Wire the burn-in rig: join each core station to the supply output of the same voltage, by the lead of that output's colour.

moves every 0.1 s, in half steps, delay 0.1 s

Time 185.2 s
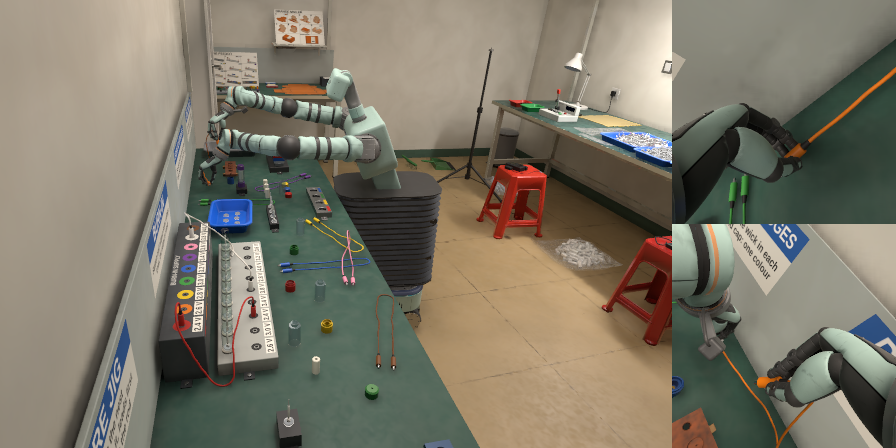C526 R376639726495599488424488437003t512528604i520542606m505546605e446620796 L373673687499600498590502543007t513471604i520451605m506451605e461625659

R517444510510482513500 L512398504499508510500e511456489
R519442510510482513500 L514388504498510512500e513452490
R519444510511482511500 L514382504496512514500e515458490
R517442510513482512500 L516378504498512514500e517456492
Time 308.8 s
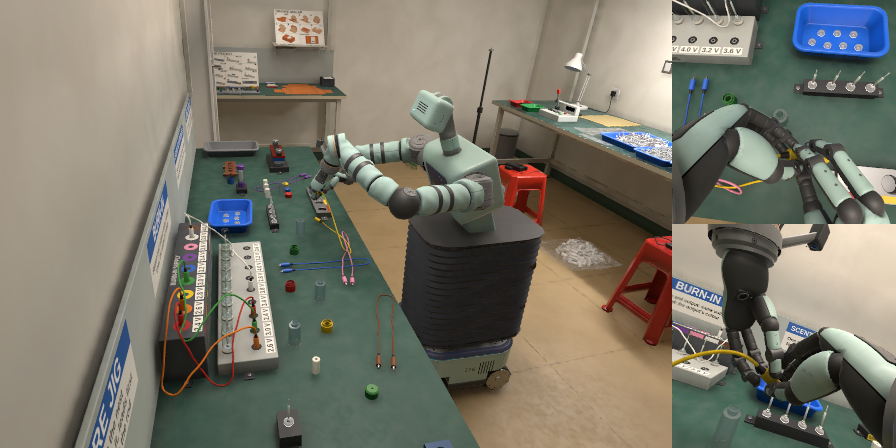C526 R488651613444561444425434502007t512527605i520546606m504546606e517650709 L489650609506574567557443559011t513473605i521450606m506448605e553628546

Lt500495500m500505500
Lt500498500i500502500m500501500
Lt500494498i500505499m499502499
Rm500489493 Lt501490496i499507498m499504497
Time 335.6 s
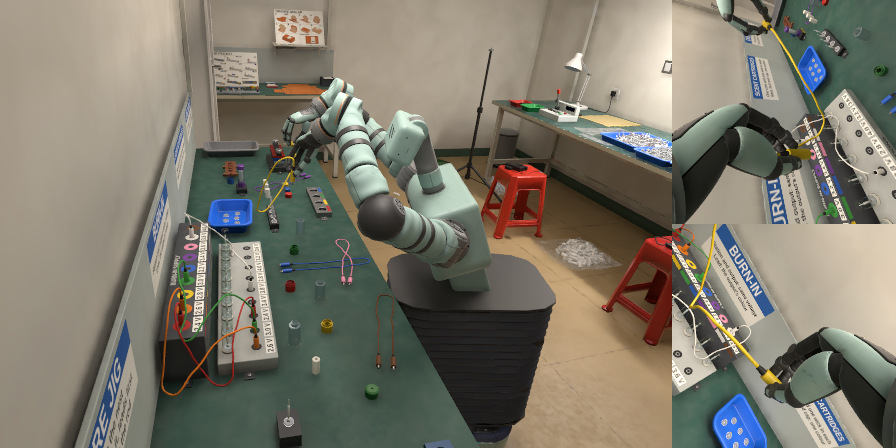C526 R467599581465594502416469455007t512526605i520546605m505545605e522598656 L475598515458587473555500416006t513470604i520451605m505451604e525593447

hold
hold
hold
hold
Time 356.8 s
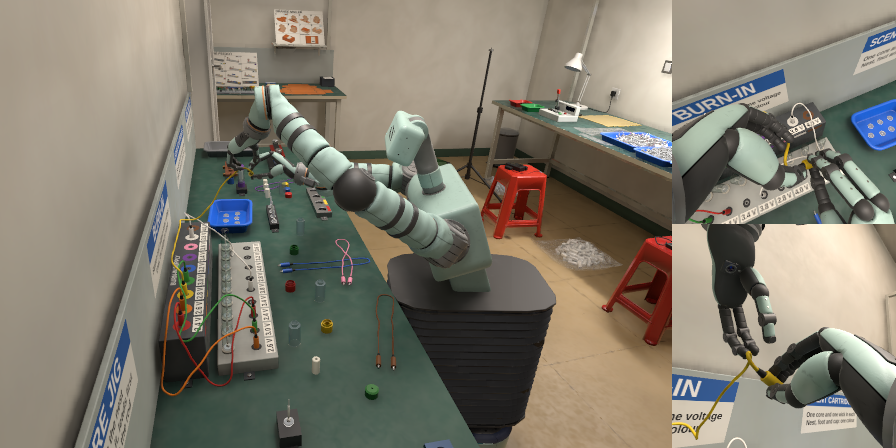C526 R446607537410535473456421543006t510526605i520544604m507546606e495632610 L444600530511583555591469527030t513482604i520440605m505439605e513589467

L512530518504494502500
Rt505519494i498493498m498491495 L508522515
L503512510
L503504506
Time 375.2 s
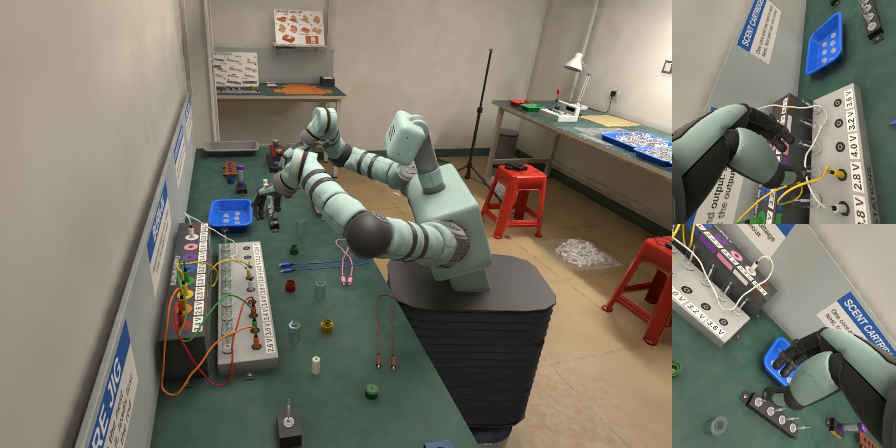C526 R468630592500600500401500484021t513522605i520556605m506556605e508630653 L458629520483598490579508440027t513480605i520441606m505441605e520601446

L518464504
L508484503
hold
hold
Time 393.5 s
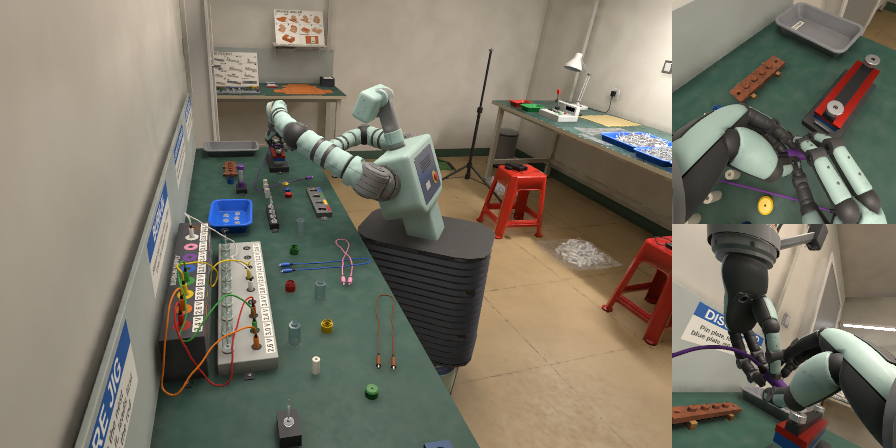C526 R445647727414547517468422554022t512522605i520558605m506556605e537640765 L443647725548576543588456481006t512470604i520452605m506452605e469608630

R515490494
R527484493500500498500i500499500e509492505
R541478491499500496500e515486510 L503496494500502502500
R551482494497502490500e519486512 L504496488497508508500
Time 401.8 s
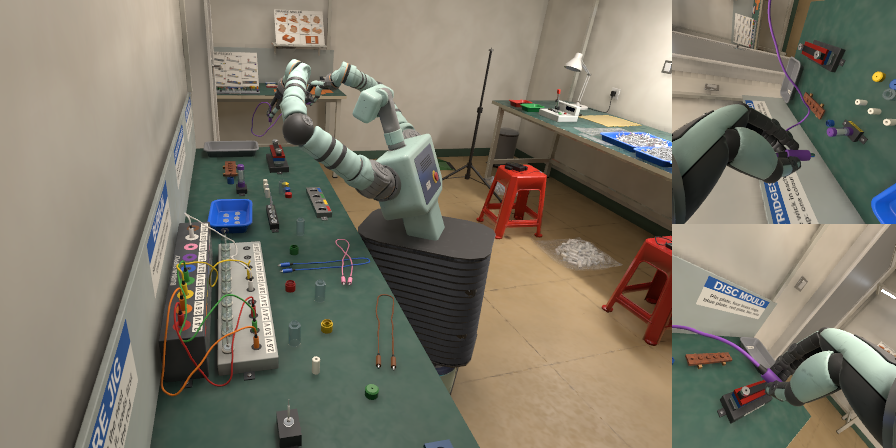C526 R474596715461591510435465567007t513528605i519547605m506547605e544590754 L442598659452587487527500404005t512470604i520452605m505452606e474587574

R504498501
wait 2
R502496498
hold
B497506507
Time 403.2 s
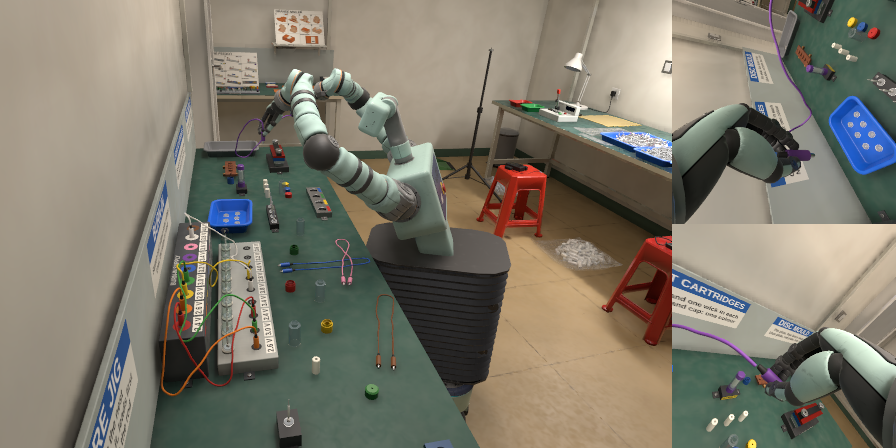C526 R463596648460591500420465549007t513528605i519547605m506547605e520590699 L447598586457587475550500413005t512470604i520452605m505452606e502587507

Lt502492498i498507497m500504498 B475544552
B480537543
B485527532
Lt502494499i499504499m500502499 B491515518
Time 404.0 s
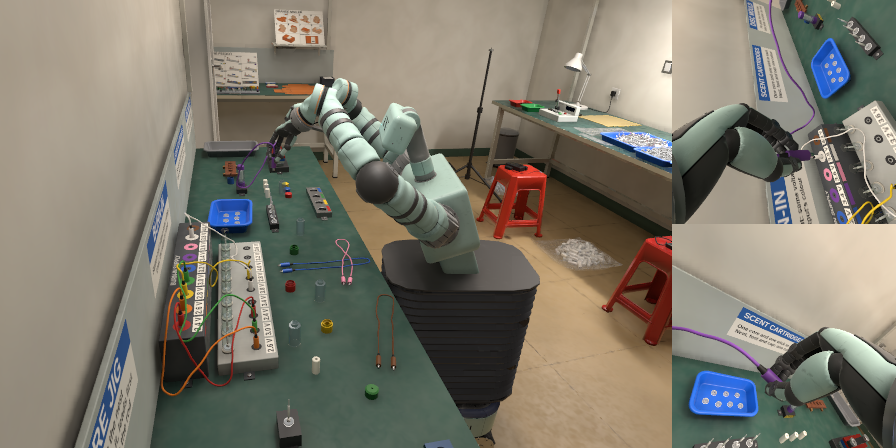C526 R465597605460592493413465535007t513528605i519547605m506547605e514591668 L460598541462587468564500423006t512471604i520453606m505452605e524587476

hold
hold
hold
hold
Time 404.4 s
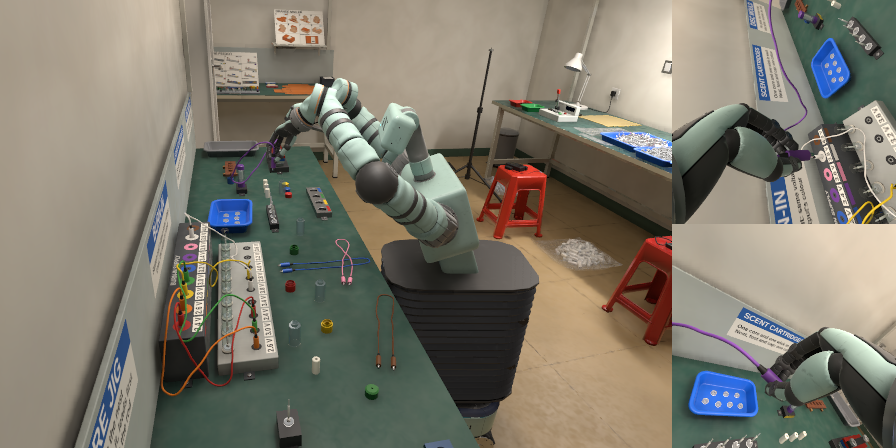C526 R466596603460591493413465534007t513528605i519547605m506547605e514590668 L460598539461587468564500423006t512471604i520453606m505452605e524587476

hold
hold
hold
hold
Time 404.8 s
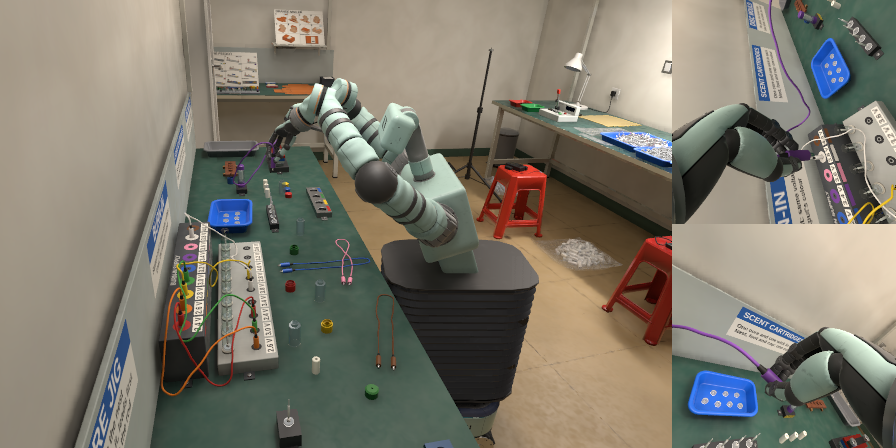C526 R466597604460592493413465534007t513528605i519547605m506547605e514590668 L460598540462587468564500423006t512471604i520453606m505452605e524587476

R494498497499500504500 L491506493
R482498496499500510500 L478518485502502500500
R467500492495502520500 L457534470502504498500
R455500486495502526500 L441546460504504499500
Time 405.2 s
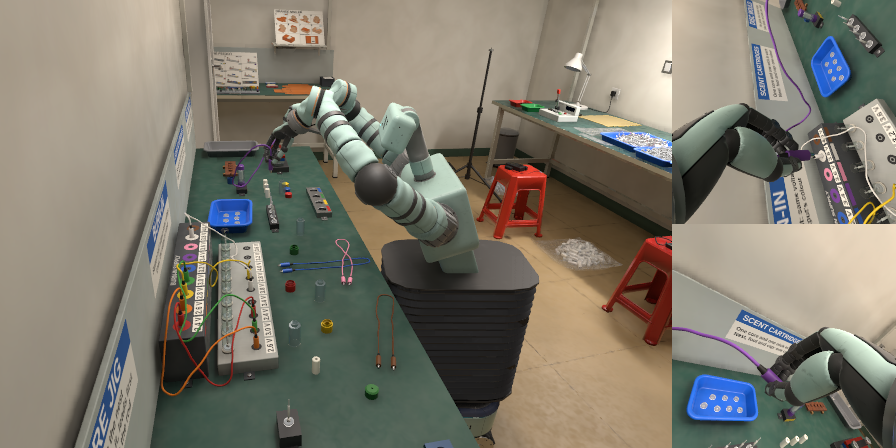C526 R463596603455589493415460535007t513528605i519547605m506547605e511593668 L456601537461587469563501422006t512471604i520453606m505452605e522591474

R448502483494502530500 L431554455504504499500t501493498i499505498
R444502483494502531500 L429556453504506499500t501492497
R444500483494500531500 L429556453504506499500t502490497i499506498m500503499
R445502485494500531500 L430556451504504499500i499506497
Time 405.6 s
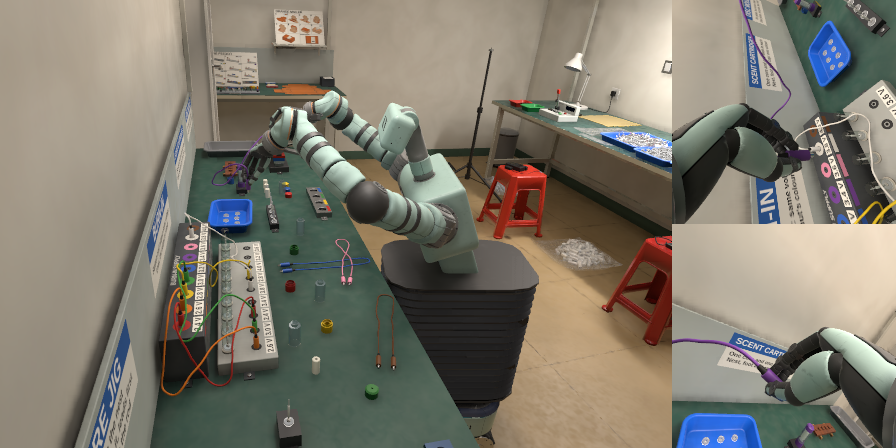C526 R449597599437577490426445538007t513528605i519547605m506547605e505602665 L441614527462589474560502420006t512471604i520453605m505452605e518600471

R445502485494502531500 L429556453504504499500t502489496i499508497m500505498
R443502485492502533500 L429558453504506501500t502489497
R443504485492502533500 L429558453504506501500e466536516
R444504483494502531500 L431556455502504498500
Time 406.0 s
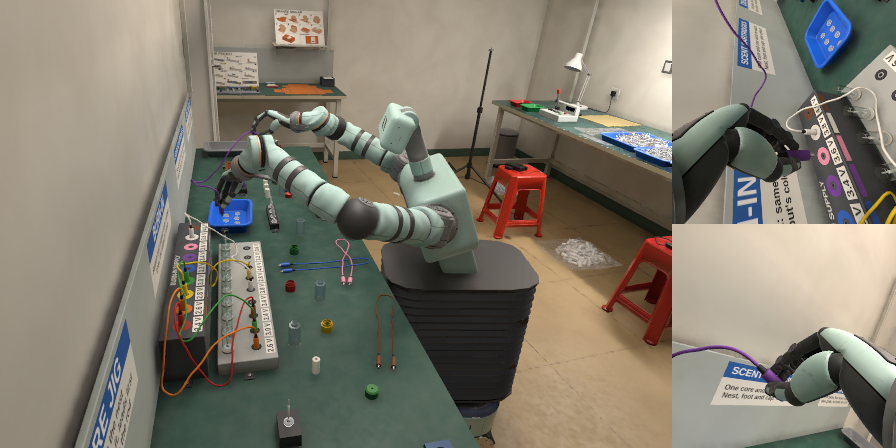C526 R436598596421560487441431542007t513528605i519547605m506547605e500610661 L424628516463590478557504418005t511470604i520453605m505452605e513609472

R443502485494502531500 L435552459502504500500
R443502487494502533500 L442552464504504501500
R445502485494500531500e485520472 L461546475
R451502486494500528500e488516470 L481538488500502500500
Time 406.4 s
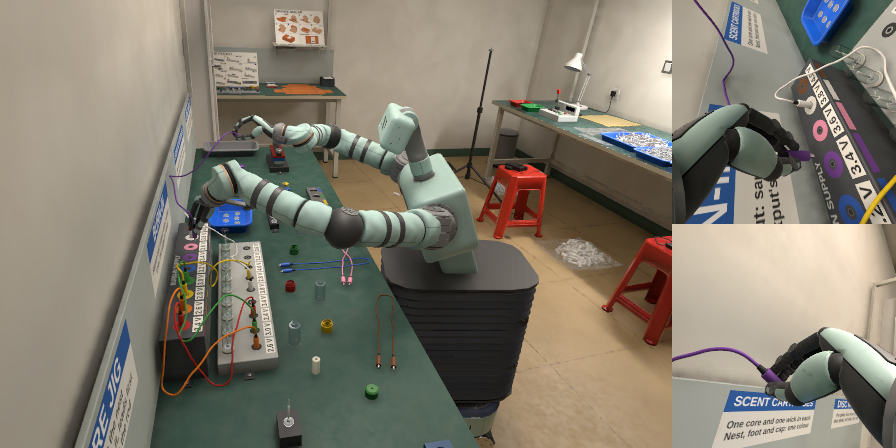C526 R422598592409539486459421547007t513528605i519547605m506547605e496615655 L410641507463591482554505416005t511470604i520454605m505452605e506617477

R465498491495500522500e489516474 L494524497
R480498495498500516500e492512481 L502514500
R492498499
hold
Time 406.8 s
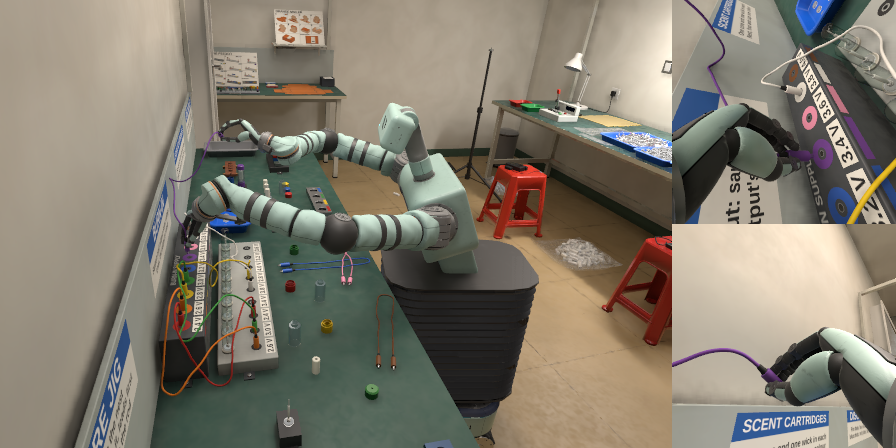C526 R414599589404526486471418548007t513528605i519547605m506547605e495617652 L408646506463591482554505416005t511470604i520454605m505452605e505619477

hold
hold
Lt503489496
Rt501518494i499492497m498491496
R502496502 L504496502
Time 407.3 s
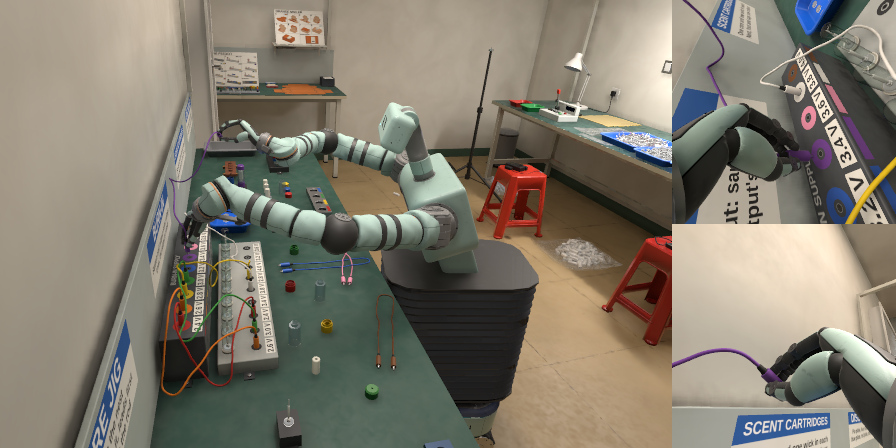C526 R414599589404525485471418548007t512528605i519547605m506547605e494617652 L408646506463591482554505416005t512470604i520454605m505452605e505619477

R502496502498500502500
hold
Lt503493498i498505498m500503499
R504496502
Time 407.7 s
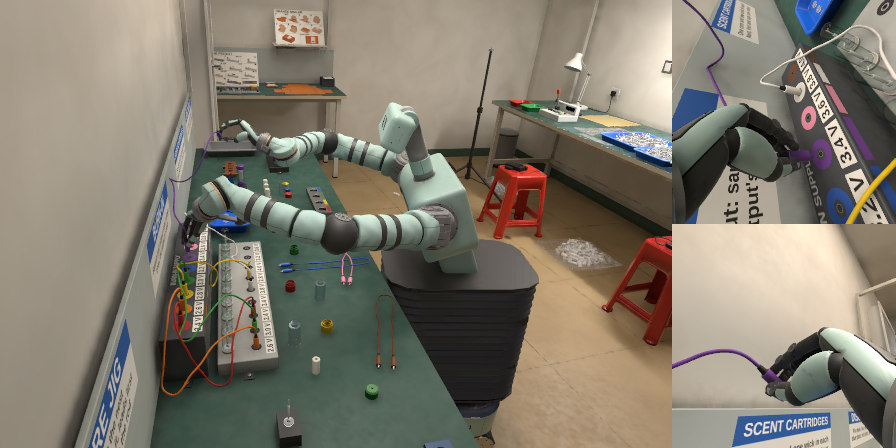C526 R414598589404525485471418549007t512528605i520547605m505547605e494618652 L408646506463591482554505416005t512470604i520454605m505452605e505619477

hold
L506498503502500502500i499505498
L508502503503500504500
L508506501503500504500
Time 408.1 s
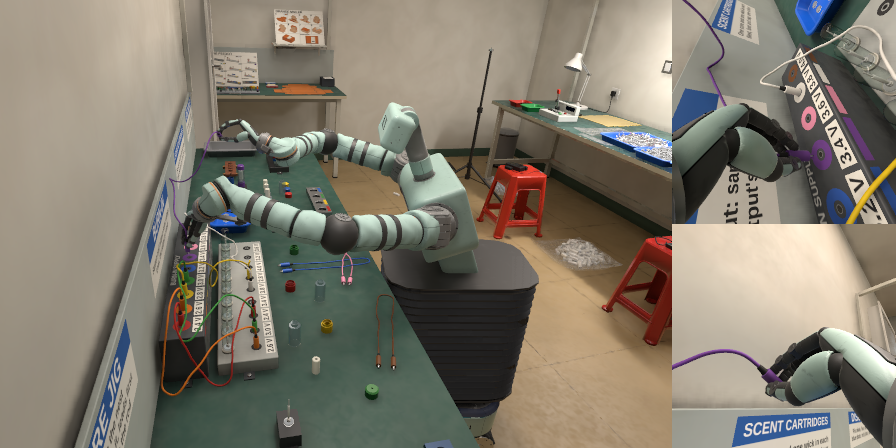C526 R414598590404525485471418549007t512528605i520547605m505547605e494618652 L408647506462591483554506416005t512471604i520453605m505452606e506620475

L508508503503500504500
L506506503
L504504501
L504502502
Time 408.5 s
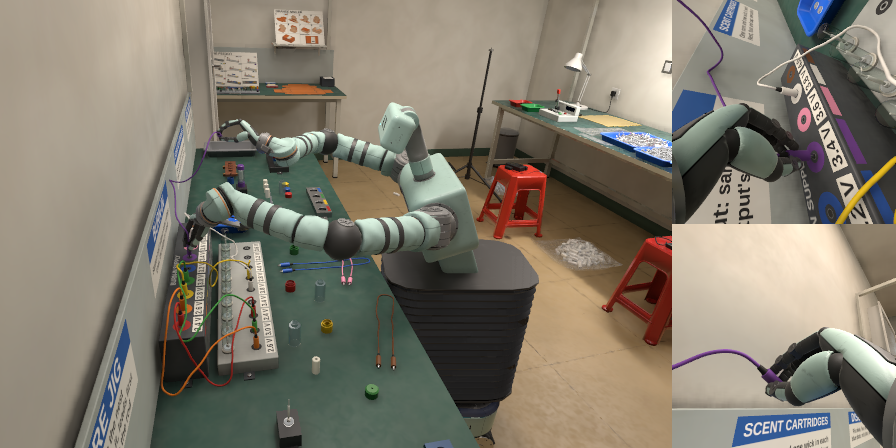C526 R414598589404525485471418549007t512528605i520547605m505547605e494618652 L409649506460590485553509416005t512471604i520453605m505452606e507621473

hold
hold
L498498500503500490500t502491497i499506498
L496500499502500482500m500504498
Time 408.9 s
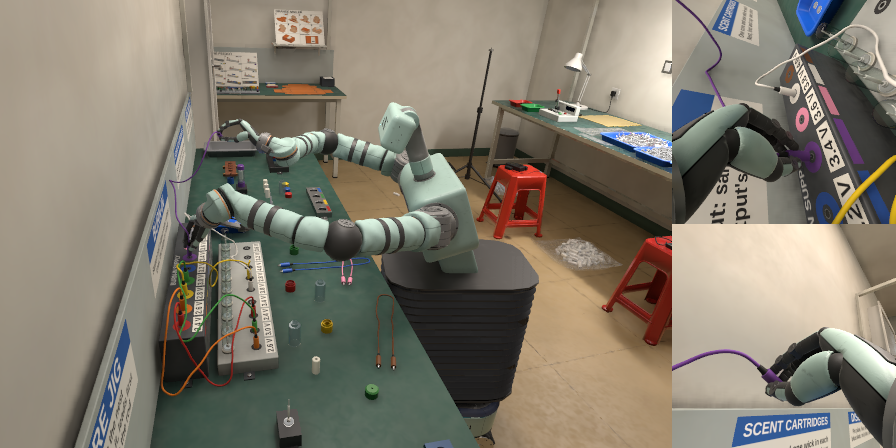C526 R414598589404525485471418549007t512528605i520547605m505547605e494618652 L409649506461591485554509416005t512471604i520453605m505452606e506621475

L499502506492500487500t502490497
L503502510480500499500t502488496i498507497m500505498
L509502505488500519500t503487496i498508497m500505498
L514504498504500529500t503486495m500506498
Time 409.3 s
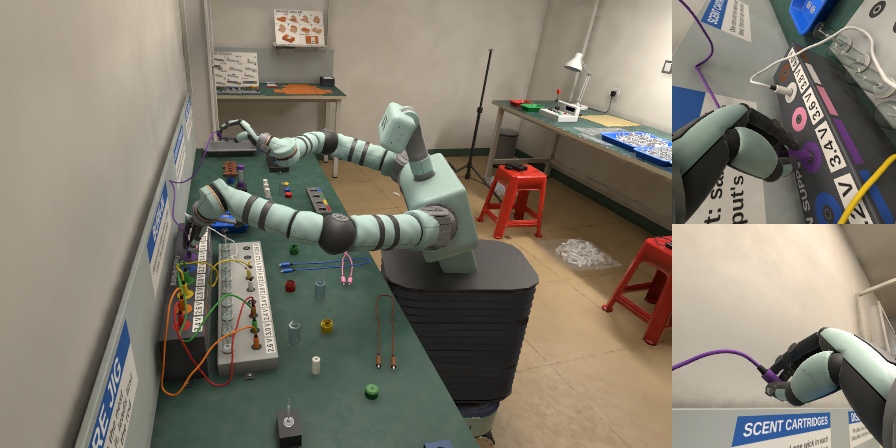C526 R414598590404525485471418549007t512528605i520547605m505547605e494618652 L408650507465591478554500416005t512470604i520454605m505452605e506620476

R502496498 L509502491520500517500
L502502488527502497500
L493502495515502480500
L490504503496500469500
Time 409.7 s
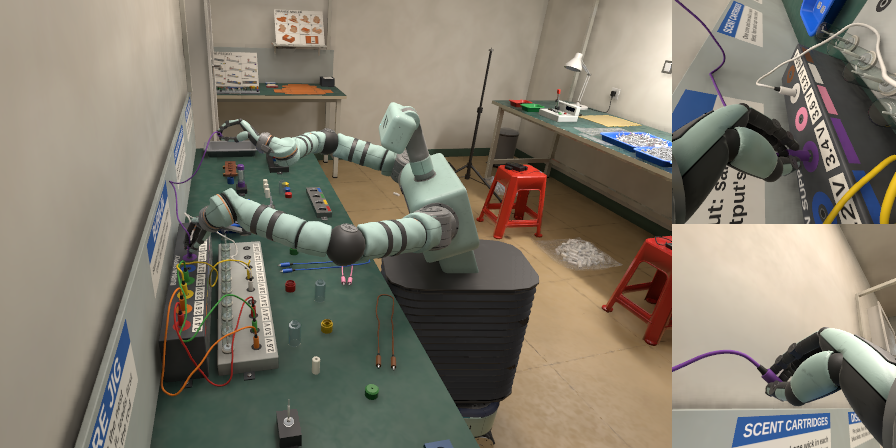C526 R414598589404525485471418549007t512528605i520547605m505547605e494618652 L409650505459591491553515417004t512469604i520454605m506452606e507623474

L495504509480500481500
L503506510474500501500
L508506503489500511500
L507504495508500513500
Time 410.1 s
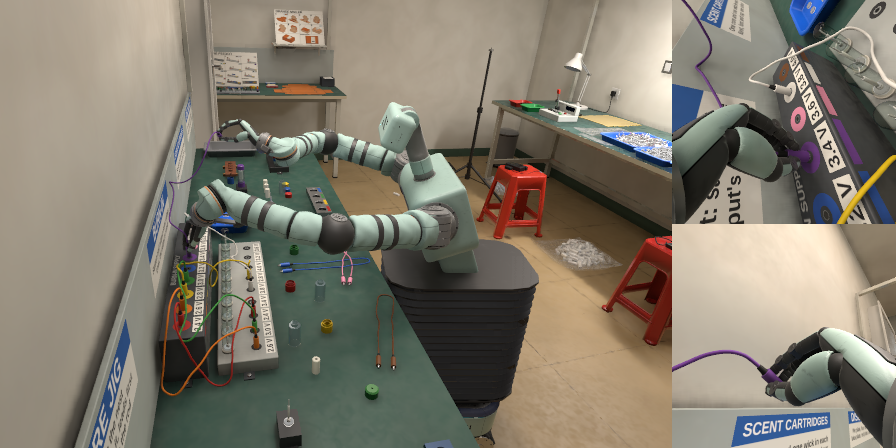C526 R414598590404525485471418549007t512528605i520547605m505547605e494618651 L409651507467592479554500416004t512470604i520454605m506452606e504621478

L505504495511500509500
Le498502498
hold
L502502500
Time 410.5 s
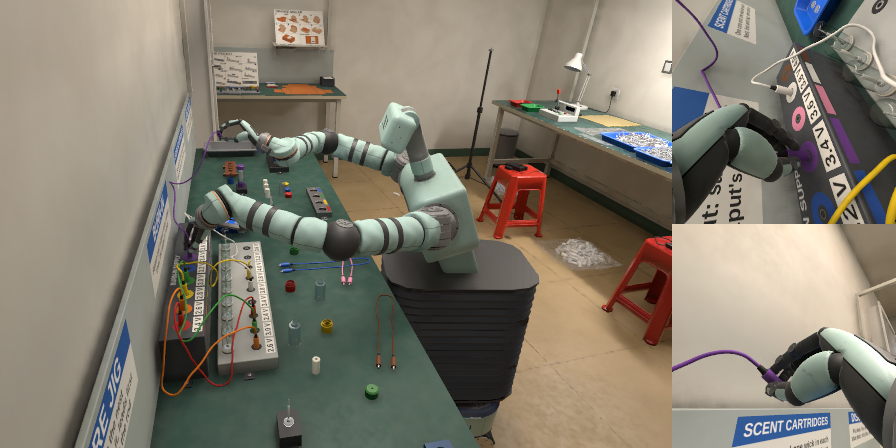C526 R414598590404525485471418549007t512528605i520547605m505547605e494618651 L409651506462591484554508416004t512470604i520454605m506452606e506621475

hold
hold
L500502498503500494500t504486495i498508497m499507496
L496502498505500489500
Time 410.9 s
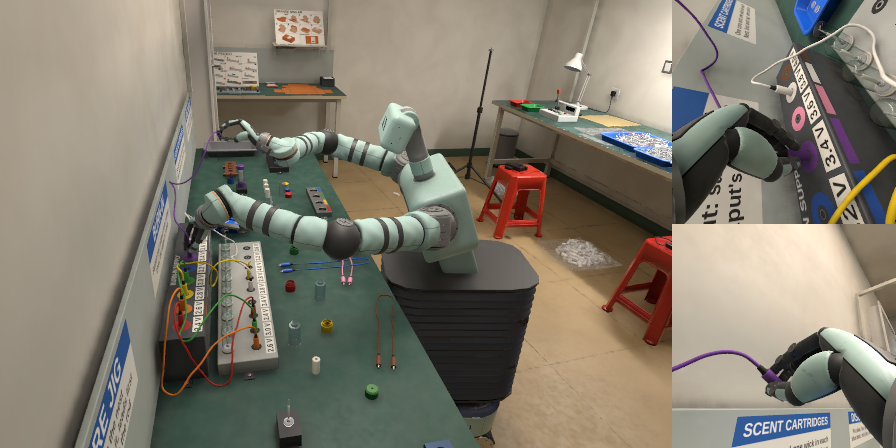C526 R414598590404525485471418549007t512528605i520547605m505547605e494618651 L409651506463592485554508416004t512470604i520454605m505452606e506621475

L498504502495500489500
L501504506480500495500
L505506505483500510500
L510508499498500528500
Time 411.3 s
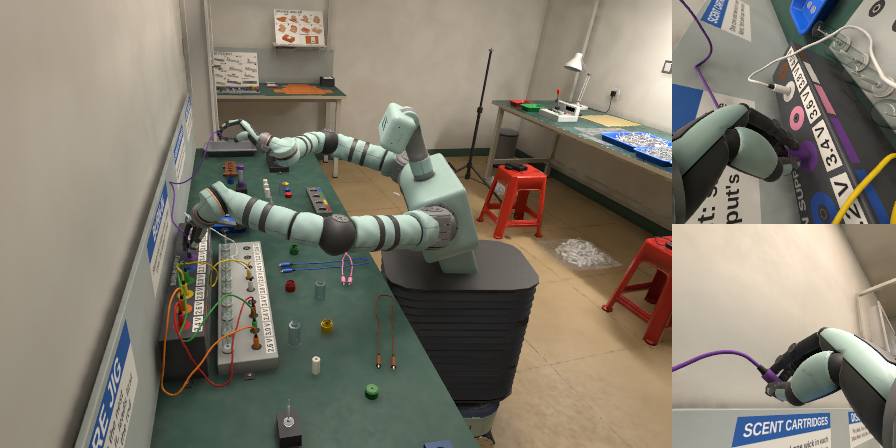C526 R414598590404525485471418549007t512528605i520547605m505547605e494618651 L408651507467592479554500416004t512470604i520454605m505453605e505620477

L511506493515502524500
L503506490528502506500
L495506493520500484500
L492504499502500470500
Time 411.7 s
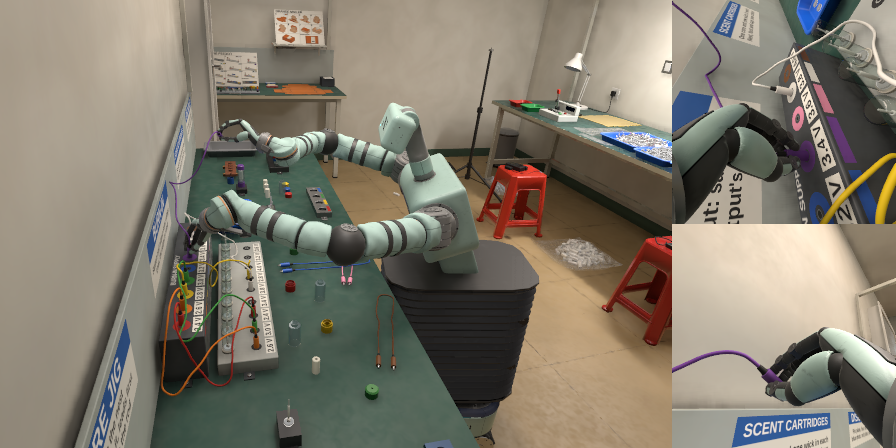C526 R414598589404525485471418549007t512528605i520547605m505547605e494618652 L409652506458590490553516417004t512469604i520454605m505452605e507624472

L496504503491500479500
L501506504487500504500
Ri498491496m500492496 L506504503492500513500
L506500501497500508500
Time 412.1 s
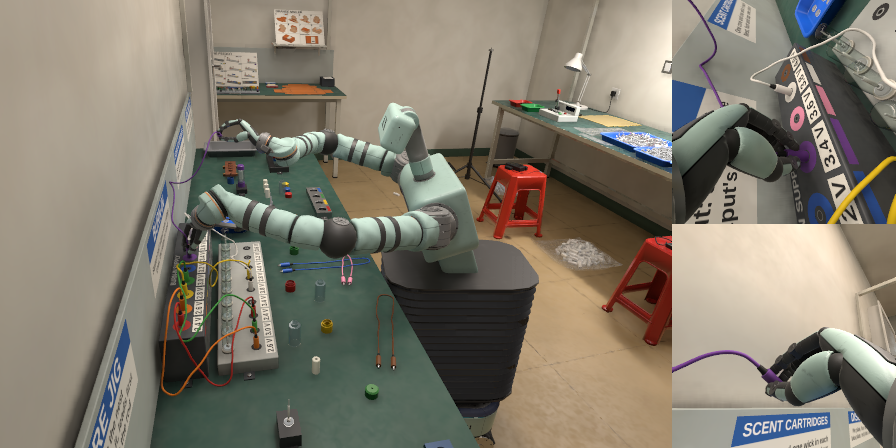C526 R414598590404525485471418549007t512528605i520547605m505547605e494618651 L409652506464592485554507416004t512469604i520454605m505452605e506622475

L502496500
L504492502i497509496
L504492502
Lt503489497i498508497
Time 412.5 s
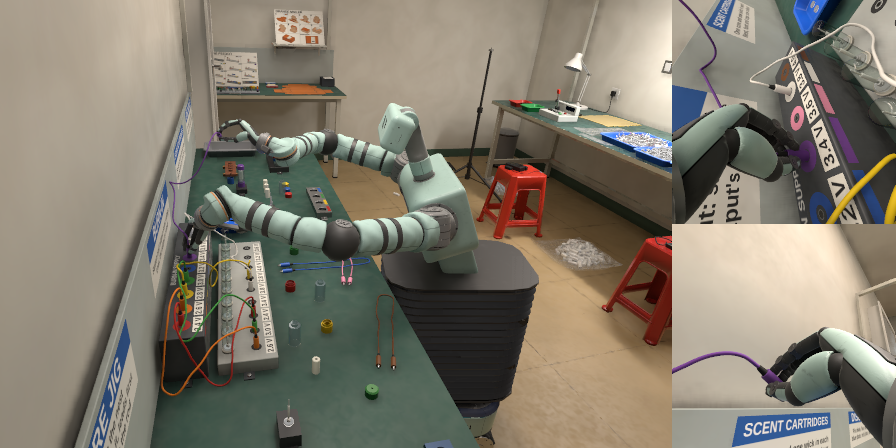C526 R414598589404525485471418549007t512528605i519547605m506547605e494618652 L409651506463592484554507416004t512469604i520454605m505452605e506622475

Lt503490497i499507497m500506498
Lt503488496i498508497m500506497
Lt503487496m500507497
Lt501494498i499504498m500503498
Lt500501500i501500500m500499500
Li500499500
Lt500502500i500498500m500499500
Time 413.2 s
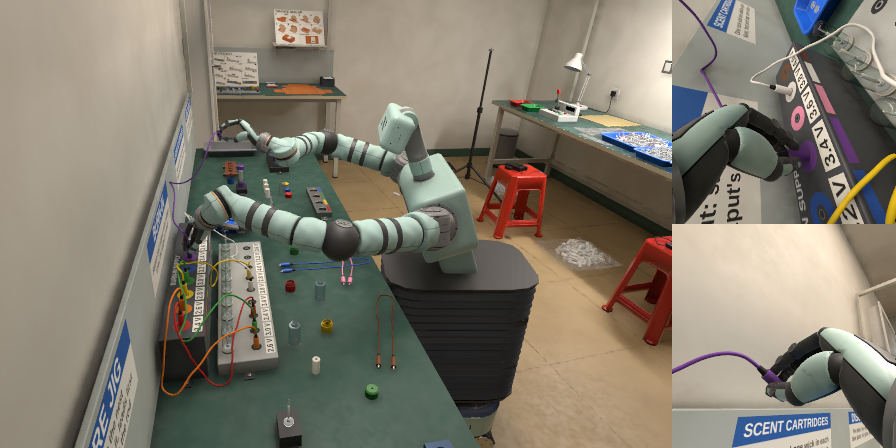C526 R414598589404525485471418549007t512528605i519547605m506547605e494618652 L409651506463592485554508416007t512471604i521453605m505451606e506622475

Lt500502500i500498500m500498500
Lt500503500i500497500m500497500
Lt500508500i500490500m500491499
Rt503518494i499492497m499491496 Lt500507500i500491500
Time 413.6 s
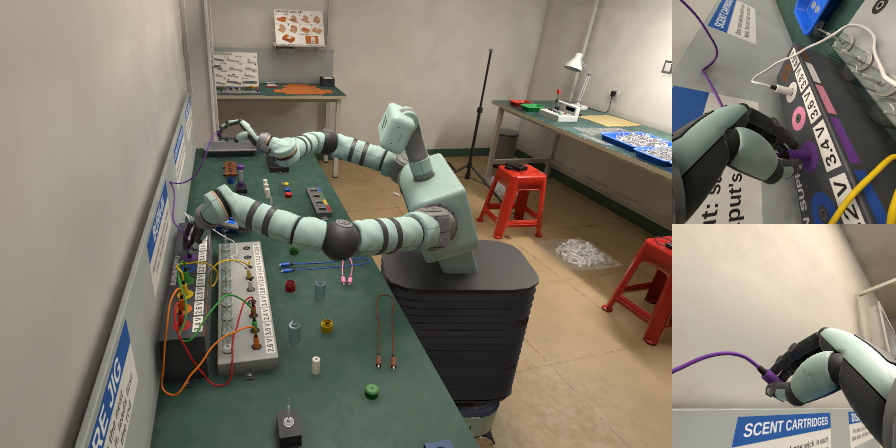C526 R414598589404525485471418549007t511528605i519547605m506547605e494618652 L409651506463591485554508416016t512475604i520448605m505447606e506622475

hold
hold
hold
hold
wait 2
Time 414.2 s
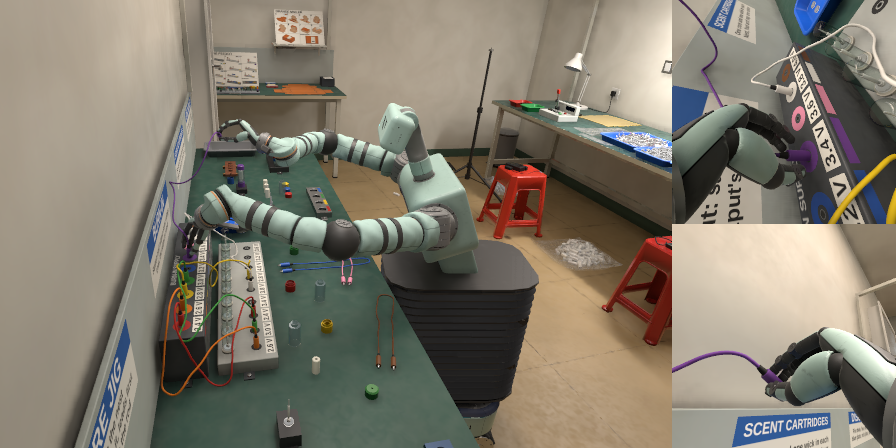C526 R414598589404525485471418549007t512528605i520547605m505547605e494618652 L409651506463591485554508416026t512480604i520441605m505441605e506622475

L504494502
L506490503
L510478503e499488506
L515464506
L521444509
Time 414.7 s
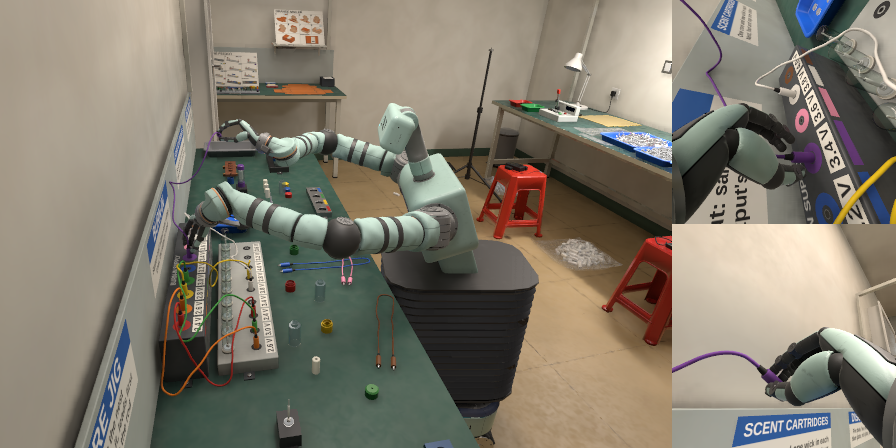C526 R414598589404525485471418549007t512528605i520547605m505547605e494618652 L410647507463591485554508416026t512480604i520441605m505441605e507619474

L523428511
L525418523504494497500t500502500i500498500m500498500
L527416538511484491500
L529424554516474484500
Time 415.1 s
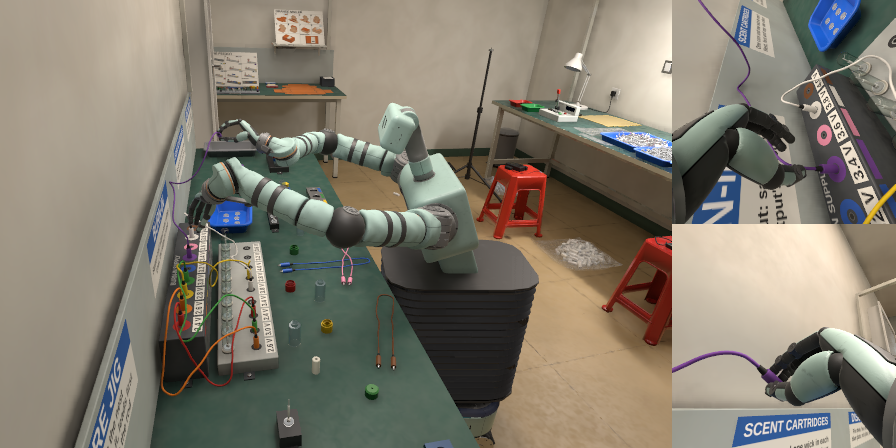C526 R414598589404525485471418549007t512528605i520547605m505547605e494618652 L415630512466593486559509420029t512481604i520440605m505440605e509611475

L530438568523466479500
R506498503 L530448578527460475500e495456542
R508498499 L530452580530458474500
R519500494 L532450581530456474500
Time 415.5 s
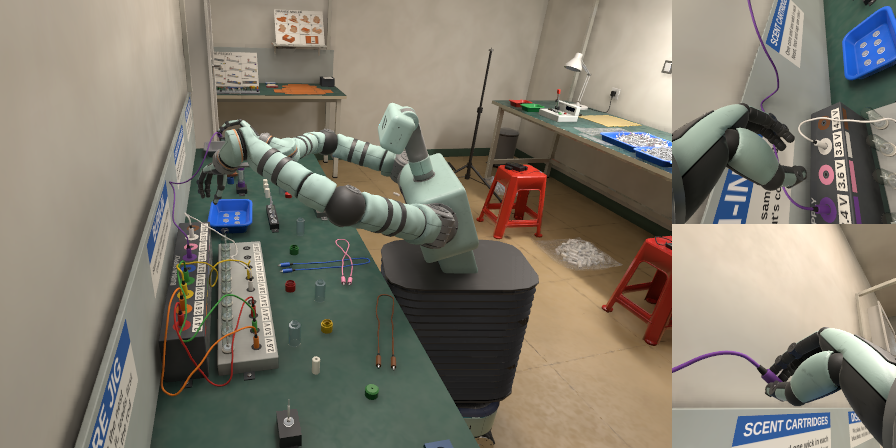C526 R414598589404525485471418549007t512528605i520547605m505547605e494618652 L422619528486599498581510442030t512482604i520439605m505439605e508601483

R534506488 L532452581528456473500
R547512482e497512496 L532454579527458475500
R555514477e495516491 L532454579529458476500
R560516473500500498500e494522487 L534452579529458476500
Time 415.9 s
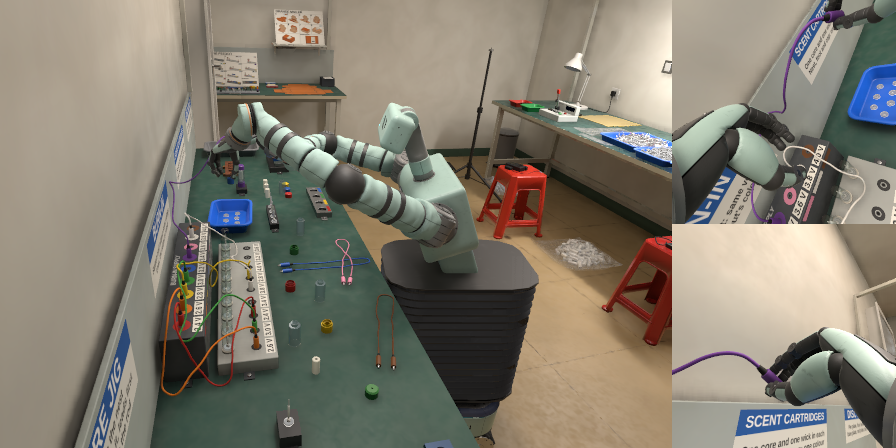C526 R424601585404525485471418549007t512528605i520547605m505547605e494621651 L429609546503598518596502473030t512482604i520439605m505439605e508592493

R562518474e490534481 L535452577529458476500
R560516473e489548478 L533456575529458476500
R556516475 L531458573527460475500
R547512482500502500500 L525464560523468481500e494494548
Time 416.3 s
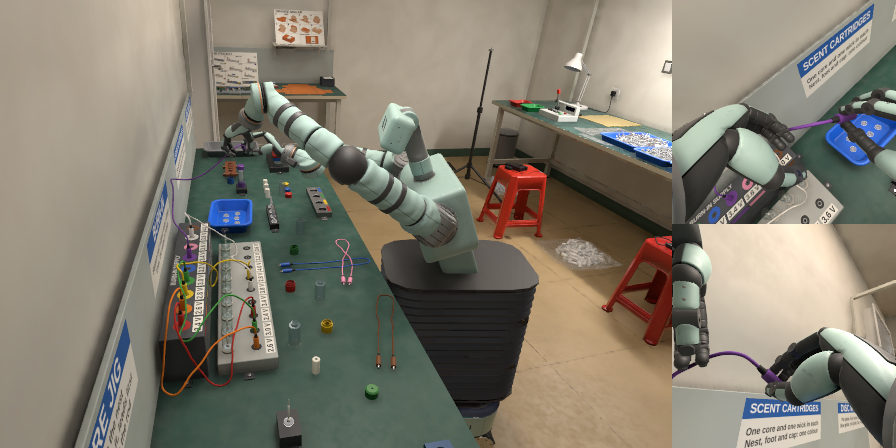C526 R436606580405526485470418549007t512528605i520547605m505547605e492629647 L436599564512590541599485503030t512482604i520439605m505439605e509585505

R534506486 L519476541516478488500e486504532
R519502490 L513486522509488493500i499500500e490508519
hold
hold
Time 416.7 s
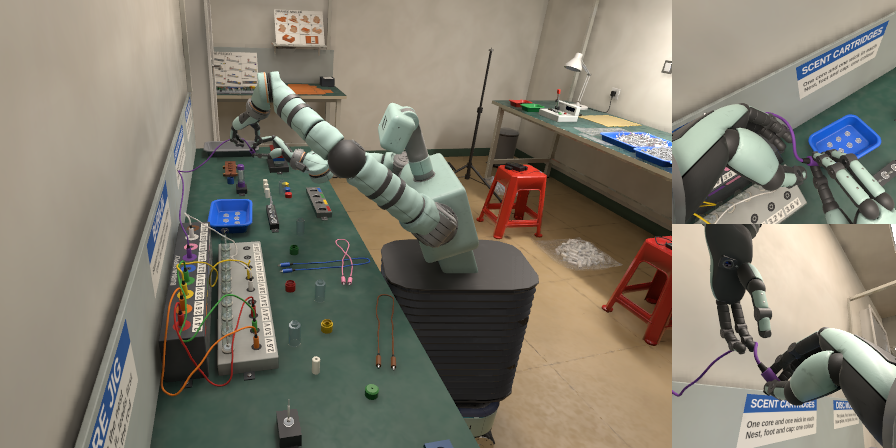C526 R441607578404526486471418549007t515527605i520548605m505546605e491632645 L438596570513586549597478512030t512482604i519440605m505439605e509585508

Ri498490496m500494497 L502496500500500500500
Li501500500
hold
hold
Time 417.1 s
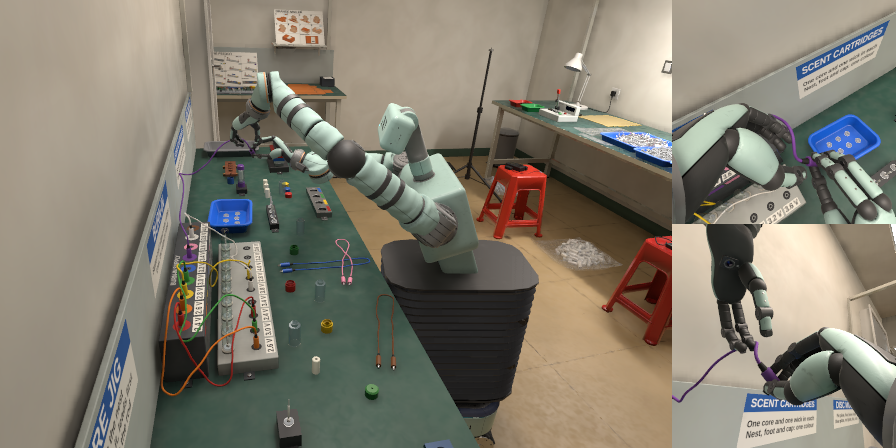C526 R441607578404526486471418549007t515527605i520548605m506546605e491632645 L438596570513586549597478513030t512482604i520440605m505439605e509585508

hold
R504500497
Rt498518494
hold
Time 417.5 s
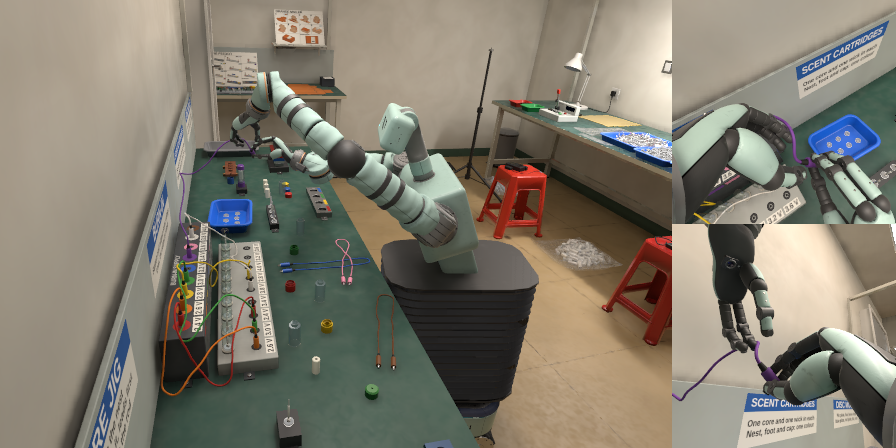C526 R441607577404526486471418549007t515527605i520548605m506546605e491633644 L438596570513586549597478513030t512482604i520440605m505439605e509585508

hold
hold
L503504504496502499500
L503510510490504497500
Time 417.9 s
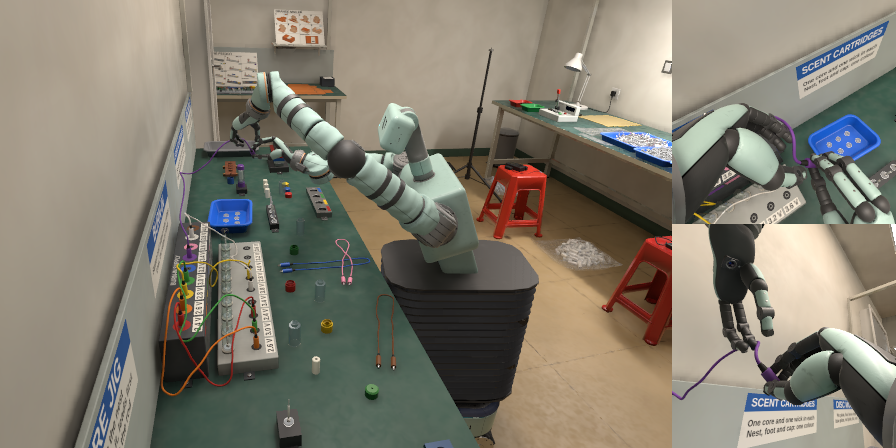C526 R441607577404526486471418549007t514527605i520548605m506546605e491633644 L438597570514587548597478512030t512482604i520440605m505439605e508585509

L504520517484506496500i500499500
L505528523478508495500
L505528521482508496500
L508524515488506496500
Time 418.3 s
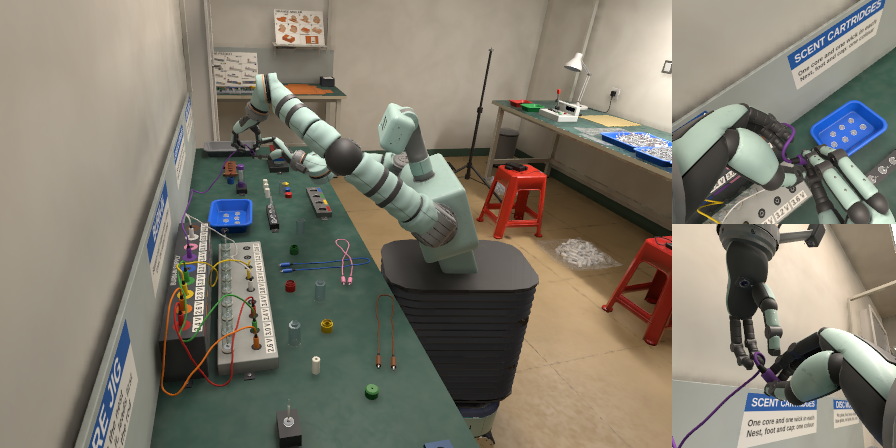C526 R441607578404526486471418549007t513527605i520547605m506546605e491633644 L438603574519591536597476510030t512482604i520439605m505439605e507587517

L507516507
L505508505i501500500
hold
hold
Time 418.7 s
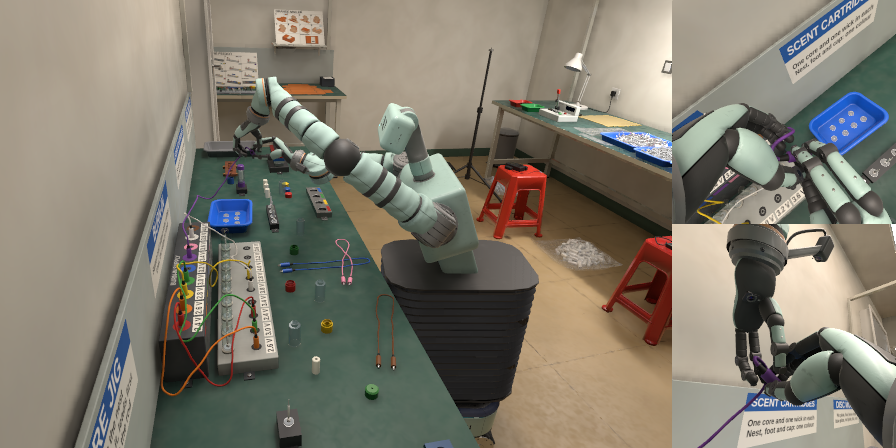C526 R441607577404526486471418549007t513527605i520547605m506546605e491633644 L439605575520592533596475510030t512482604i520439605m505439605e506587517

L504498501t501498500i500502500m500502500
Lt501495500i500505500m500505500
hold
Lt500496500i500505500m500505500
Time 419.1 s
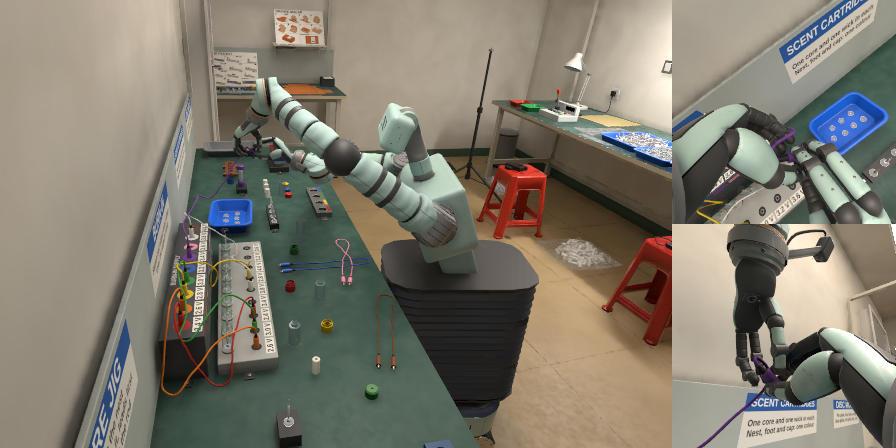C526 R441607577404526486471418549007t512527605i520547605m506547605e491633644 L439605575520592533596475510022t513478604i520443605m505443605e506587517

Lt500496500i500505500m500505500
Li500505500m500505500
Lt500497500i500505500m500505500
Lt500496500i500505500m500505500
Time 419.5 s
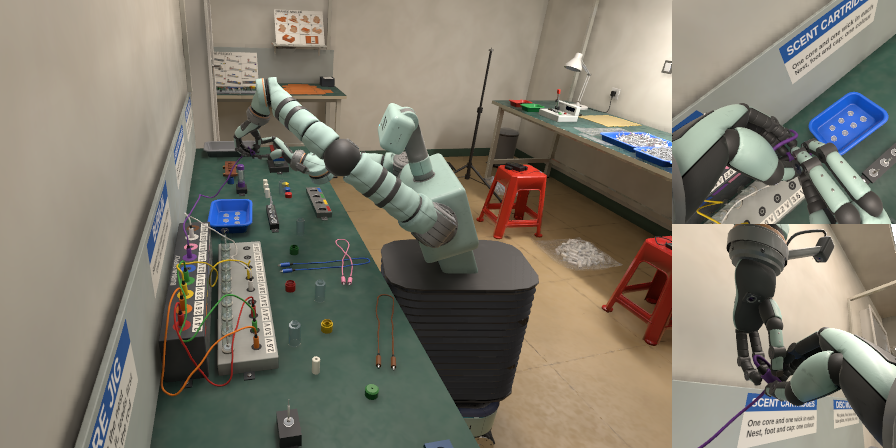C526 R441607577404526486471418549007t512527605i520547605m506547605e491633644 L439605575520592534596475510013t513474604i520449605m505449605e506587517

Lt500496500i500505500m500505500
Lt500496500i500506500m500505500
Lt500498499i499502499m500502499
Lt500492498i498505498m500505498
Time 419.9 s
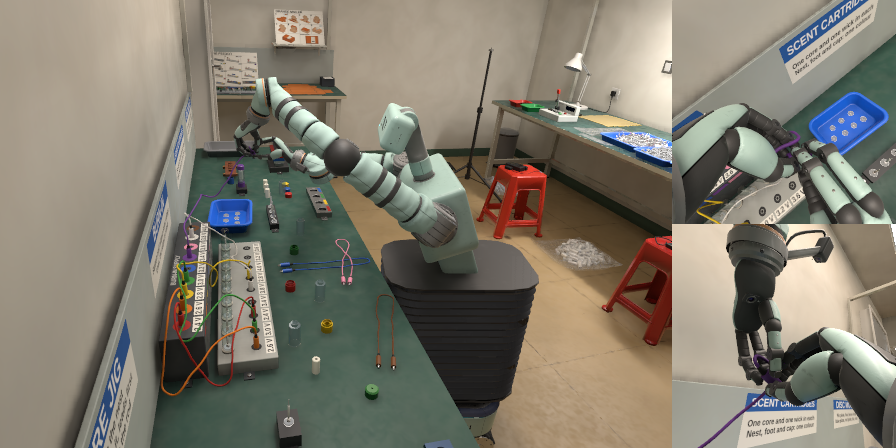C526 R441607578404526486471418549007t512527605i520546605m506547605e491633644 L439605575520592534596475510008t513473605i521452606m505452606e506587517

Lt501487496i498508497m500507497
hold
Lt501490497i499506498m500505497
Lt501489497i499506498m500506497
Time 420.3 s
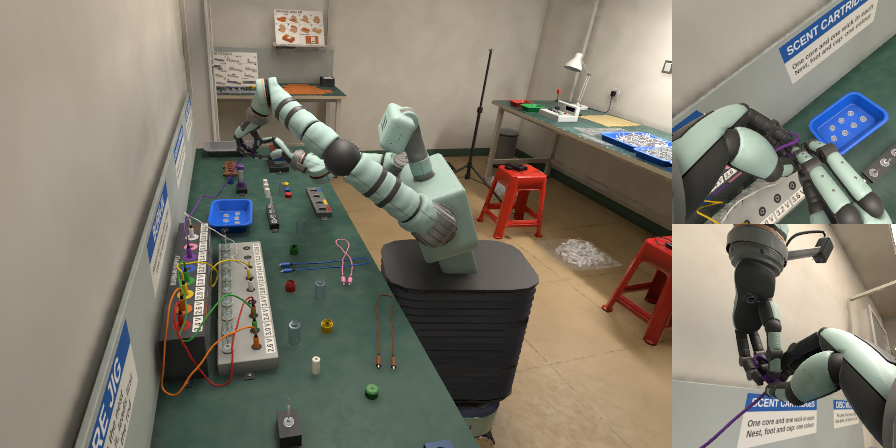C526 R441607578404526486471418549007t512527605i520547605m506547605e491633644 L439605575520592533596475510006t513471604i520453606m505452606e506587517

Lt501488496i498507497
Lt501489497i499506498
Lt501488496i498507497
Rt501514495i499494498m499494497 Lt500491497i499506498
Rt500505499i500498499m500498499 Lt500489497
Rt500499500i500501500m500501500 Lt501488496i499507498
Rt500499500i500501500m500501500 Lt501487496m499507497
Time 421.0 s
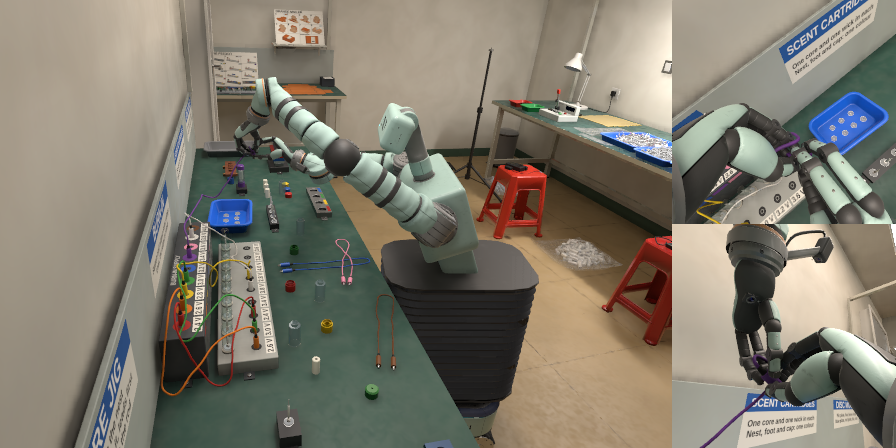C526 R441607578404526486471418549009t512526605i520548605m506548606e491633644 L439605575520592534596475510006t513471604i521453606m506452606e506587517

Rt500499500i500502500m500502500
Rt500498500i500502500m500503500 Li498507497
Rt500495499i500506500m500507500
Rt501495499i500509500m500507500
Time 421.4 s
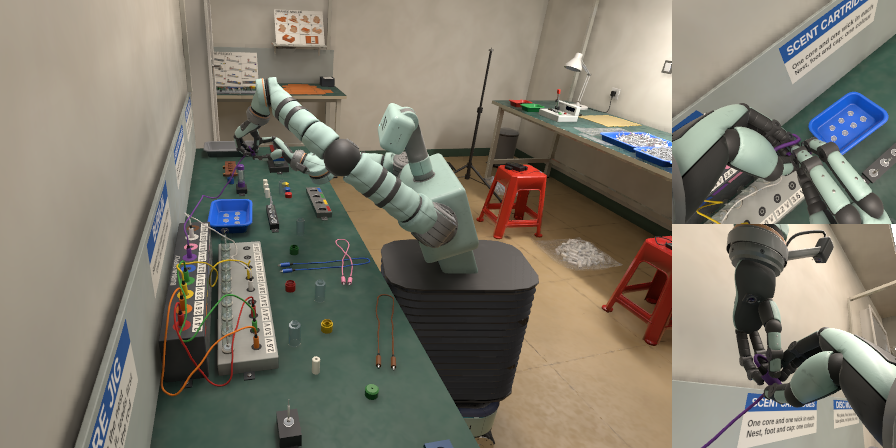C526 R441607577404526486471418549015t512523605i520550605m506551605e491633644 L439605575520592534596475510005t514470604i520454605m506452606e506587517

Rt501498499i499509500m499505500
Rt501501500i499507500 Lt500491498i499504499m499506498
Lt500491497
R510494501
